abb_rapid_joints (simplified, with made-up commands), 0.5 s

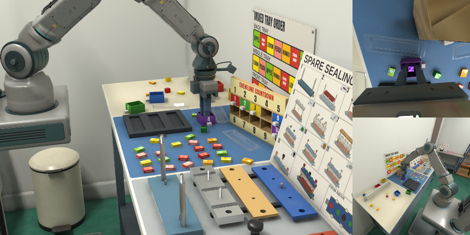R joints 26 45 21 95 -21 44 0, 599 -114 28, 0 0 -100, 6 -100 0, 22. Torso joints 505. Base. Camera 205 -1472 558, 20 91 -36, 97 -22 -3
MoveAbsJ [26.3,45.0,20.5,94.8,-20.8,43.9,0.4], v10, fine, tool0;
g_MoveTo 22.1;
Set_torso [504.9];
Set_base [0.0,0.0,0.0];

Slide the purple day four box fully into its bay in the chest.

MoveAbsJ [34.4,45.5,29.5,92.6,-24.6,48.9,-28.3], v80, fine, tool0;
g_MoveTo 35.1;
